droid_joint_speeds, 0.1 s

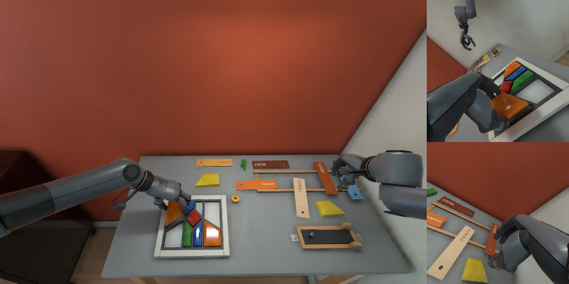R joints 85 100 -124 122 27 -33 92, 521 -380 154, 0 0 -100, 98 -18 0, 37, tips 17 20 123, 26 73 124, 6 73 124, -13 40 67. L joints 28 67 -53 112 101 -46 -59, 451 154 51, 0 -13 -99, -5 99 -13, 48, tips 17 -13 123, 26 -78 124, 6 -77 124, -13 -42 57. Torso joints 724. Base. Camera 133 5 682, 71 4 -70, 5 -100 0

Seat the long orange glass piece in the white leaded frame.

[0.00, -0.01, 0.00, 0.00, 0.01, 0.00, 0.00, 0.62, 0.000, 0.000, 0.000, 0.000, 0.000, 0.000, 0.000, 0.000, 0.000, 0.000, 0.000, 0.000, 0.01, 0.00, -0.08, 0.05, -0.19, 0.09, 0.13, 0.66, 0.000, 0.000, 0.000, 0.000, 0.000, 0.000, 0.000, 0.000, 0.000, 0.000, 0.000, 0.000, 0.000, 0.000, 0.000, 0.00]
